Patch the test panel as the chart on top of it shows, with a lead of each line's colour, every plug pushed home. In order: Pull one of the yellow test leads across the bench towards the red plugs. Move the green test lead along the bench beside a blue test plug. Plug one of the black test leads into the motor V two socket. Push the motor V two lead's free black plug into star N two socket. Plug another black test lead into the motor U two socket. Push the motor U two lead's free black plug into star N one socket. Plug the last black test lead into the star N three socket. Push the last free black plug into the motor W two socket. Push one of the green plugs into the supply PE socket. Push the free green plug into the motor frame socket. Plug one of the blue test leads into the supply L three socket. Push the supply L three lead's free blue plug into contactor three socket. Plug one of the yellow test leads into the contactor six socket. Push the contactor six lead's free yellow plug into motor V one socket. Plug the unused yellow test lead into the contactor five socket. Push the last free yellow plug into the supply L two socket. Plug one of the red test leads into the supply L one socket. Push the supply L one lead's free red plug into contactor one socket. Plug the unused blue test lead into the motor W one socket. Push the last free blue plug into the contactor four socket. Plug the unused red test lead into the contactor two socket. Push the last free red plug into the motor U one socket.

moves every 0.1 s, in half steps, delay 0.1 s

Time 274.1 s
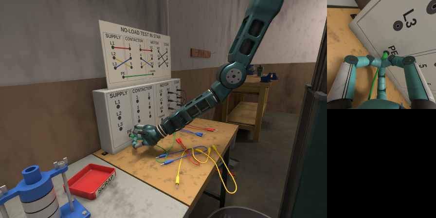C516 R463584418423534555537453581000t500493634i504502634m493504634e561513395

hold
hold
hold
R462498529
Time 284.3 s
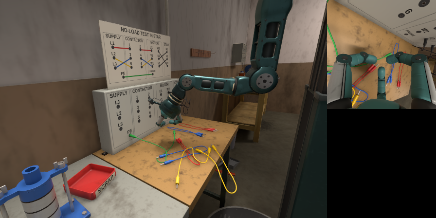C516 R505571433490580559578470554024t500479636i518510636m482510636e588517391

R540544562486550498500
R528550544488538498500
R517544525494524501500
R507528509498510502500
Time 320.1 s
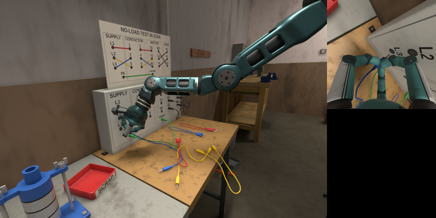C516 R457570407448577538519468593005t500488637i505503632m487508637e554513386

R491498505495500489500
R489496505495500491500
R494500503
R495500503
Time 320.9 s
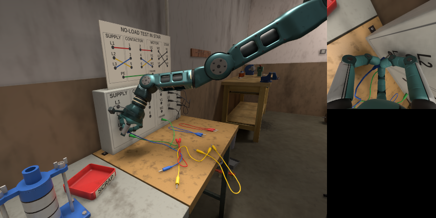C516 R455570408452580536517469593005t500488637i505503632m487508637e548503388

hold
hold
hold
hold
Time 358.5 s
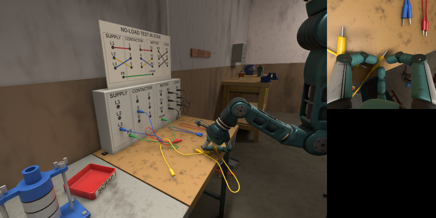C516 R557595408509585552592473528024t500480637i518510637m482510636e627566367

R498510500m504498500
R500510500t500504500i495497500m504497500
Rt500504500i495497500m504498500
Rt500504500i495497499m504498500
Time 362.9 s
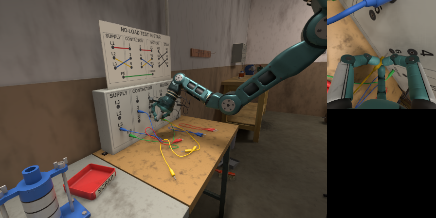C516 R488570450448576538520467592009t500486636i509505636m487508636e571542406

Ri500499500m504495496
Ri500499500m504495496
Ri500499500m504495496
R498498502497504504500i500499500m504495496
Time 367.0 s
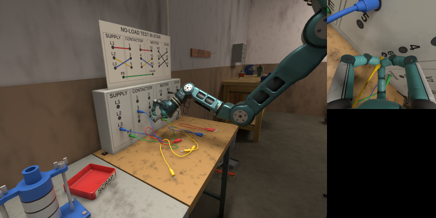C516 R485569452430551550536465587007t500486637i506503635m487507636e581552399

R497500504t499517484i495495497m517484481
Ri495495497m517484481
R497500506t499518483i495495496m518483480
R495502505t499520481i492493494m520482477
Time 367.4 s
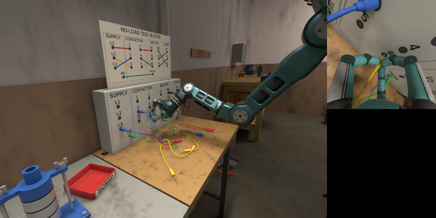C516 R485569452430552550536465587007t500486637i506503635m487507636e581552400

R495502507t499521479i490492492m522482474
R493502507t499520480i490492492m522481474
R493500509t499520481i490492493m522481474
R491500509t499520481i491492493m522481474
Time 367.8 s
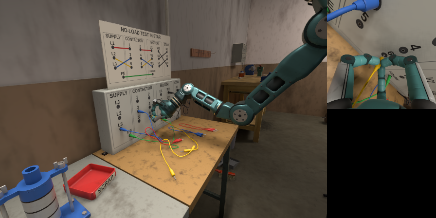C516 R484569453430552550536465587007t500487636i506503635m487507636e580551400

R491500507t499520481i491492494m521481474
R495500505t499520481i491493494m522481474
Rt499520481i491493494m522481474
Rt499520480i492493494m522481473
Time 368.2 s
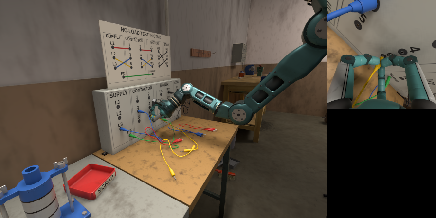C516 R483569453430552550536465587007t500487637i506503635m487507636e580551400

Rt499520480i492493494m521481473
Rt499520480i492493494m521481474
Rt499520480i492493495m521481474
R500500502t499520480i492493495m521481474
Rt499520480i493493495m521480473
Rt499520480i493493495m521480473
R500502502t499520480i493493496m521480474
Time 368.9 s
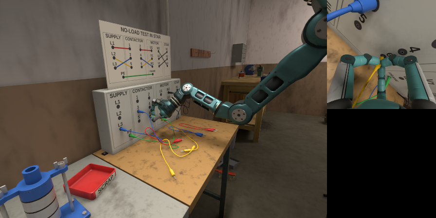C516 R483569453430551550536465587007t500487637i506503635m487507636e580551400

R500500500t499520480i493493496m521480474
Rt499520480i493494496m521480474
Rt499520480i494494496m521480473
Rt499520480i494494496m521480473
Rt499517484i495495497m520484478
R500502502t500507494i498498499m508492493
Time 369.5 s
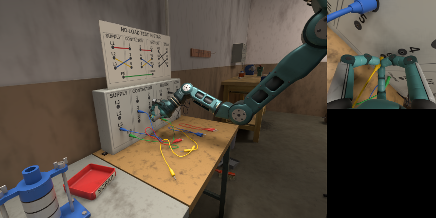C516 R483569453430551550536465586006t500487637i506503635m487507636e580551400

R499502504t500499500i500500501m500500501
Ri501501500m499501500
Rt500498500i502501500m498501500
Rt500497500i503502500m497501500
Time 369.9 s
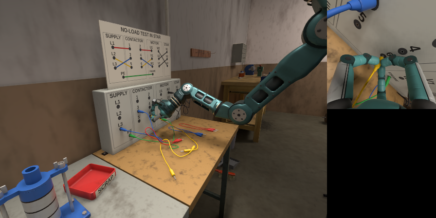C516 R483569453430552550536465586008t500485637i506504635m487508636e580551400

Rt500495500i506503500m495503500
Rt500497500i508504501m496502500
Rm499501500
Rm501499500
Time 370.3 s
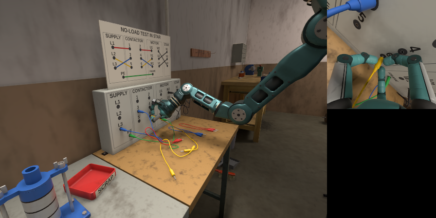C516 R483569453430552550536465586019t500481637i513507635m482510636e580551400

Ri502501501
R500502498502500500500t500501500
R505502497506500503500
R514506490515496508500
R520510485522494513500t500502500i498499500m501499501
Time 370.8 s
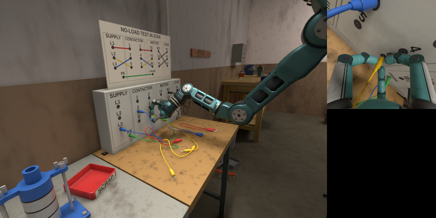C516 R483569453430550551536464586020t500482637i515509636m484509636e580551400

R523510483524494513500t500505500i496497500m504498501
R518506486519496511500t500505500
R509504493511498506500t500505500i496497500m505497500
R502502498t500504500i495497500m505497500
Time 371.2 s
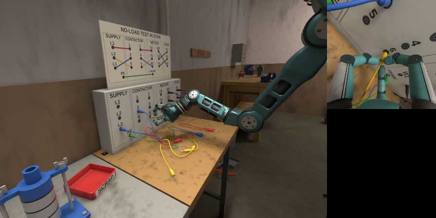C516 R487570450424536554536454581012t500486637i512507637m486508637e588557394

Rt500504500m505497500
Rt500505500i495497500m505497500
R498500502t500505500i495497500m505497500
R493500505t500505499i495497499m505497499
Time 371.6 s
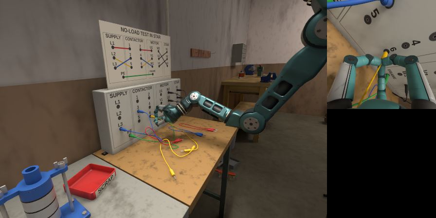C516 R488571450424535555537453580002t500491637i508504637m491505637e588558393

R486498510t500500499i494497499m504498499
R482498514t500504497i495497496m505497496
R478500515t500511492i487493488m514492487
R475500517t500517486i481489479m522487478
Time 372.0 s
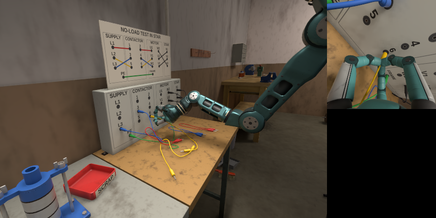C516 R487570451424535555536453580000t500492636i504502636m492504637e587557394

R475500519t500519485i478487476m524486475
R479502517
R479502517m523487478
hold
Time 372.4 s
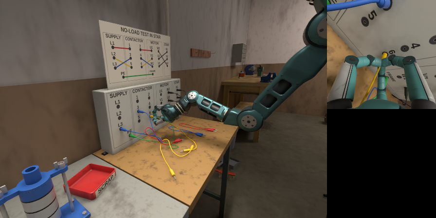C516 R485570451424535555536453581000t500493635i505503635m494503635e586556395

hold
hold
R482502516
R493502507
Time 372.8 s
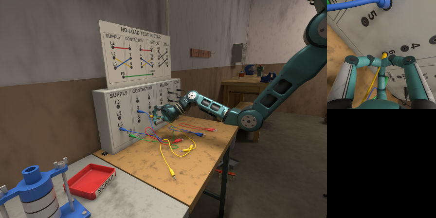C516 R485570451424535555536453581000t500493635i505503635m494503635e586556395

R504504499t500517486i478487477m522487478
R509504495t500510490i485491484m515491485
R511502495t500497498i500500496m500500496
R511502493t500487501i512507500m489506500
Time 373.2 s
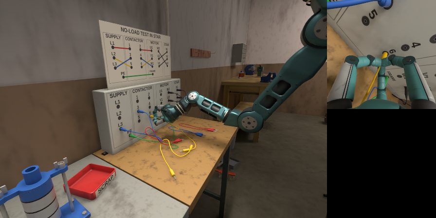C516 R486570451424534555537453580000t500493636i505503636m494503635e587557394

R511502493t500486502i514508501m487507501
R512502489t500488500m488507502
R512498489t500495500i505503501m495503502
R514490490t500499500
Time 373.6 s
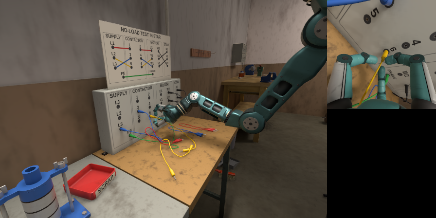C516 R488571450424535555537453580023t500479637i517510636m483510636e588558393

R520482487498500500500t500502500
R527470481491500491500
R530460476487500480500
R532456476483500474500
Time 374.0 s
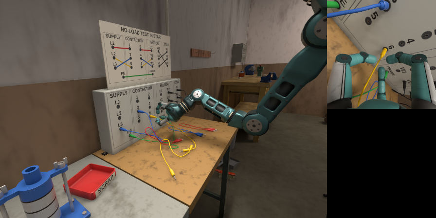C516 R493566446425540553535455582025t500479636i518510636m482511637e590558392

R532460476481500473500
R531460478479500473500
R531462478481500475500
R520474487488500482500
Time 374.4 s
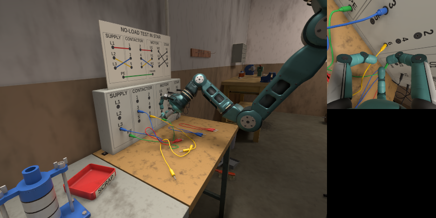C516 R499559442433557548527459587025t500480636i518510636m482510637e585556395

R509490495
R500500500498500498500
hold
hold
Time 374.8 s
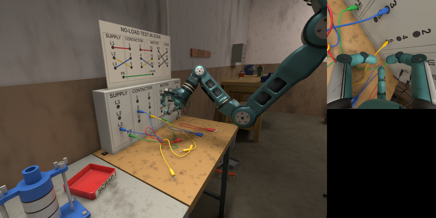C516 R501556440438565545524462589025t500480636i518510636m482510637e582553398

hold
R500496500
R500488500e500490500
R500478500e500478498
R500468500e502466498
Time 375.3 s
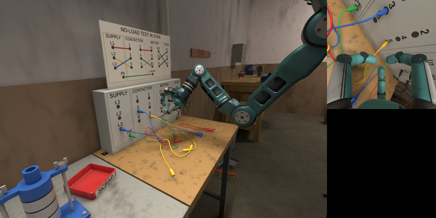C516 R501554440438565545525462589025t500480636i518510636m482510637e582551398

R500458500e500458500
R500448500e498454502
R500444500e495452503
R500452500e498456502
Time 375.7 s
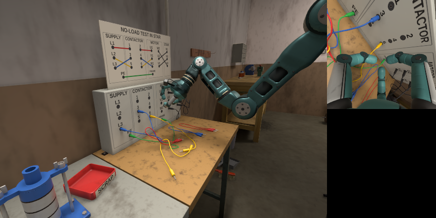C516 R501544440438565545525462589025t500480636i518510636m482510637e582542398

R500456500e500458500
R500458500e500458500
R500458500e500458498
R500458500e500458498
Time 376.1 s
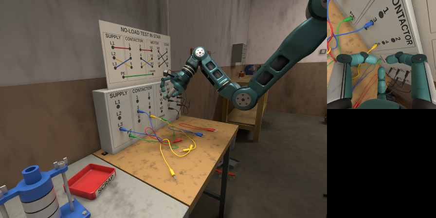C516 R501536440438565544524462589025t500480636i518510636m482510637e581535399

R500458500e502458498
R500456500e500456498
R500456500e500456498
R500456500e500456498
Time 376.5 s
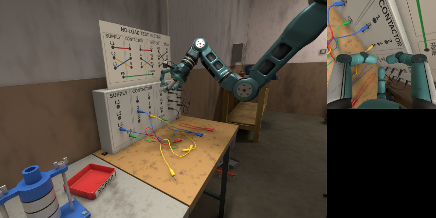C516 R501527440438565545525462589025t500480636i518510636m482510637e581526398

R500454500e500456500
R500456500e500458500
R500460500e502460498
R500460500e502458498
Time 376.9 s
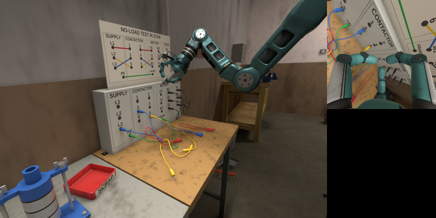C516 R501518440438565545524462589025t500480636i518510636m482510637e581517399

R500456500e500456498
R500456500e500456498
R500464500e505460497
R500476500e505468495
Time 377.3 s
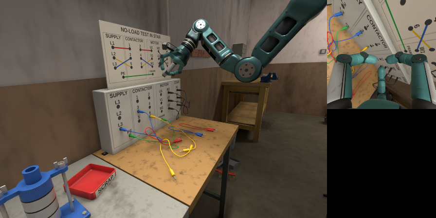C516 R501508440438565545524462589025t500480636i518510636m482510637e582506398

R500488500e505482497
hold
R500498500
hold
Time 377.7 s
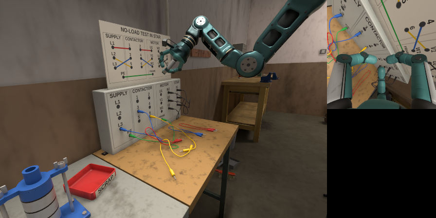C516 R501507440438565544524462589025t500480636i518510636m482510637e582504398

hold
R502502498
R516514486500492500500
R530534474498484500500
R544562462496476499500
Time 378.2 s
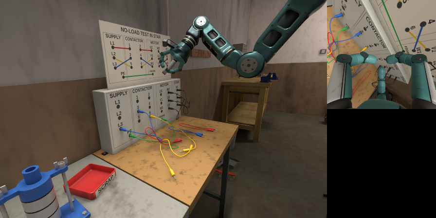C516 R503509438437565542521462590025t500480636i518510636m482510637e586506396

R551588452496472497500
R555602449499470496500
R553604449499470494500
R549604450501470492500
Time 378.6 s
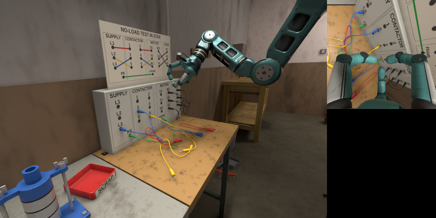C516 R512524430431566530505464593025t500480636i518510636m482510637e596511390

R547606452503468490500
R546606456506468489500
R546606456508466487500
R544606458506464485500
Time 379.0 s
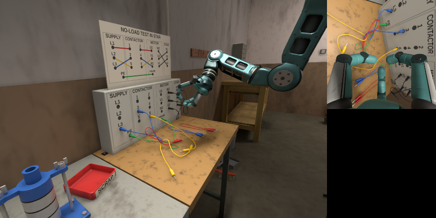C516 R522546419430570516482462591025t500480636i518510636m482510637e605515382

R542606459505460480500
R537606463503458478500
R531602468499460478500
R519580480495470479500
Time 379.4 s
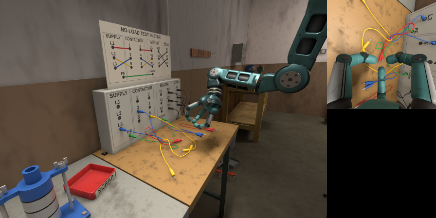C516 R532571409439579498450464579025t500480636i518510636m482510637e606515381

R507552491491480481500
R502524498494490487500
R500508500
hold
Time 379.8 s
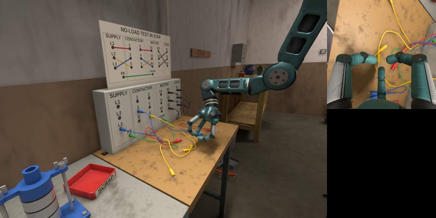C516 R534581407448585487437473573025t500480636i518510636m482510637e601514385

hold
hold
hold
R480518495500502500500
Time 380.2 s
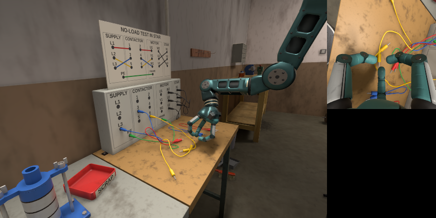C516 R534581407449585487437473573025t500480636i518510636m482510637e601514385

R461536491
R449546487500504500500
R451542487
R471526492
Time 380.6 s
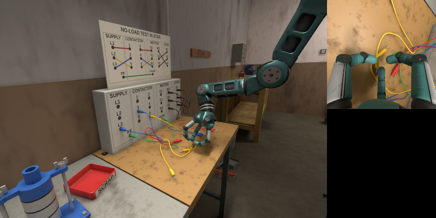C516 R526589405449585488438473574025t500480636i518510636m482510637e593511388

R490508497
R500500500
hold
hold
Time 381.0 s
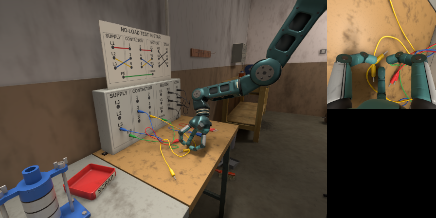C516 R524591404449585488439473574025t500480636i518510636m482510637e591510389

R492500499
R486500498500498500500
R486510496
R492520497500498500500
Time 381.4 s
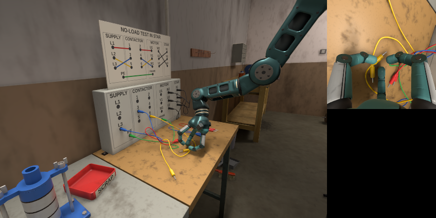C516 R522591404448585488438473574025t500480636i518510636m482510637e590510389

R496522499
R498518500t500502500i498499500m503498500
R500516500t500505500i496498500m505497500
R500510500
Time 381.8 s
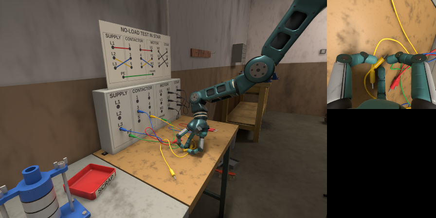C516 R521595404448585487438473573022t500481636i517510636m483510637e586507392

R500508500500500500500t500503501i496498500m505497500
Rt500503501i496498500m499500500
R500506500t500503501i496498501
Rt500504500i496498500
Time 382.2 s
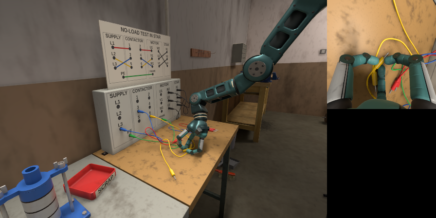C516 R521596404448585487438473573013t500485636i513507636m486508636e586507392

Rt500499500i498499500
Rt500501499i497498498m503498499
Rt500502498i496497497m505497497
hold
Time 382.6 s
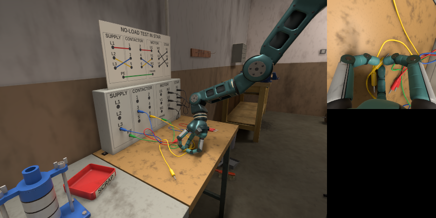C516 R521596404448585487438473573011t500486636i511506636m486508636e586507392

Rt500503498m505497497
Rt500504498i497498498m506497496
Rm506496496
R502502498t500505498i497498499m507496496
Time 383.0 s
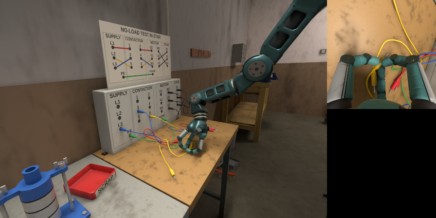C516 R521596404448585488438473573008t500486636i507504633m487508636e586507392

R502494498
R500484498
R500476500
R499464504i500500501m506497497
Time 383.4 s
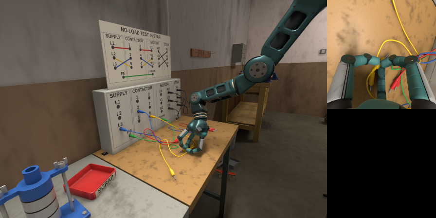C516 R521594404449585487438473573007t500487636i506503633m487508637e587508391

R501452508500502500500
R496438526502510502500
R493424552505522505500i499500500m506496496
R490420575509532507500t500505497i499499500m507496495
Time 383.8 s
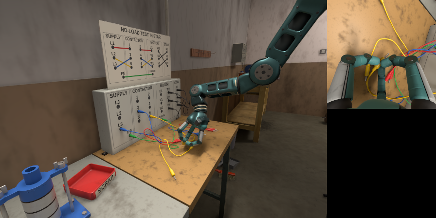C516 R521585406448585489440473575007t500487637i506503633m487508637e591510389

R488428589511538508500i498499499
R485440597511540508500t500506496m508495494
R482446602513540506500t500505496m507496495
R480452604513538506500t500504497i500500501m506497496
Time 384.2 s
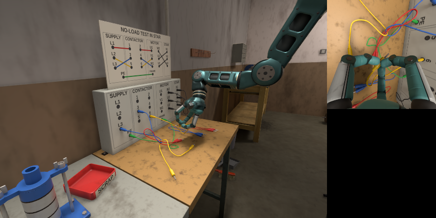C516 R518568427443582511465464586006t500487637i505503632m487508637e593510392

R479458606514538504500
R477464608514540504500
R473468607514540502500
R467472607514540502500
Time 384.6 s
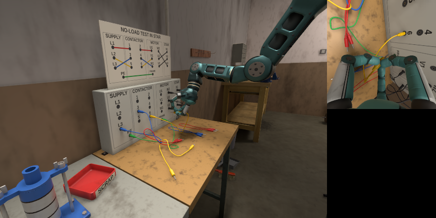C516 R514561446447579531487456589006t500487637i505503633m487508637e590507398

R459478605514538500500t500505496m507496495
R457488589512532500500i499499499m508495494
R464498560508520499500t500506496
R476504529
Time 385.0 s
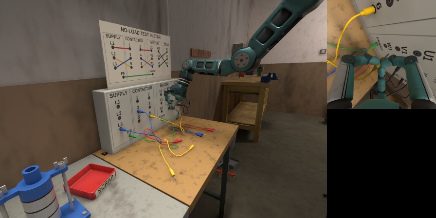C516 R507556468457575551510448585006t500487637i505503633m487508637e580498407

hold
R498500500t500505497i500500502m507496495
R500500498500500500500t500504497i502501502m506496496
hold
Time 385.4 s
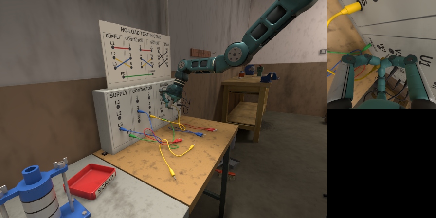C516 R504557472460574554513446583006t500487637i505503632m487508637e576494410

hold
Ri500500501
hold
hold
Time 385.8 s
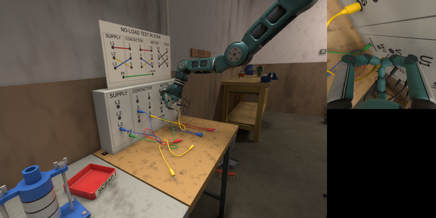C516 R504557472460574554513446583007t500487637i506504633m487508637e576494410

hold
R493500505500498500500
R486502510502496498500
R486500510
